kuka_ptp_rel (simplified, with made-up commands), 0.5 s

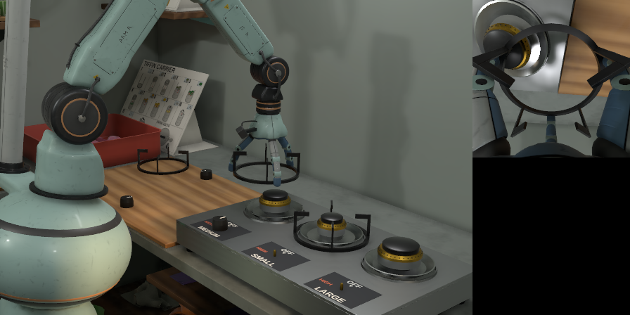R joints 12 23 111 3 39 -81, 428 -96 148, -1 0 -100, 41 91 0, 142, tips 0 -88 143, 77 43 142, -74 43 143. Torso joints 276. Base. Camera -638 -1339 673, 59 75 -29, 79 -61 1

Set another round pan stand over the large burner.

PTP_REL {A1 16.83, A2 5.01, A3 -9.16, A4 3.04, A5 5.14, A6 -17.45}
